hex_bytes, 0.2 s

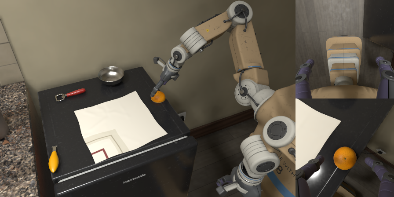R 52 714 889, -34 91 22, 55 0 83, 86, tips 0 -52 146, 0 51 147. L 252 704 346, 0 100 0, -40 0 92, 126, tips 0 75 146, 0 -74 147. Camera 775, 0 66 75, 100 0 0

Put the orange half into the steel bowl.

7888148EC800800800505800800800800800800800800800800800800000800800800800800800
